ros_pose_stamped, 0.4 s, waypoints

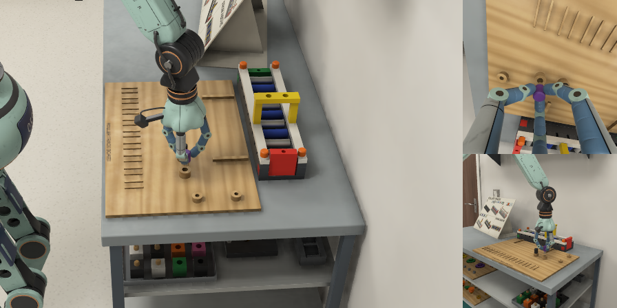R 453 -210 929, 7 1 -100, 23 97 3, 15, tips 0 -16 145, 13 7 145, -14 8 145. Base. Camera 344 -1460 1951, 13 77 -63, 99 -11 6
pose: {position: {x: 0.4529, y: -0.2097, z: 0.9287}, orientation: {x: 0.116, y: 0.993, z: 0.011, w: 0.033}}
gripper: {position: 0.0150}
thumb: {thumb_x: 0.0000, thumb_y: -0.0162, thumb_z: 0.1452}
index: {index_x: 0.0128, index_y: 0.0073, index_z: 0.1448}
middle: {middle_x: -0.0135, middle_y: 0.0076, middle_z: 0.1449}
base: {forward: 0.0000, left: 0.0000, turn_left: 0.000}

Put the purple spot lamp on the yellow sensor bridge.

pose: {position: {x: 0.5122, y: -0.1784, z: 0.9938}, orientation: {x: 0.152, y: 0.988, z: 0.007, w: 0.027}}
gripper: {position: 0.0001}
thumb: {thumb_x: 0.0000, thumb_y: -0.0083, thumb_z: 0.1417}
index: {index_x: 0.0026, index_y: 0.0014, index_z: 0.1396}
middle: {middle_x: -0.0031, middle_y: 0.0020, middle_z: 0.1398}
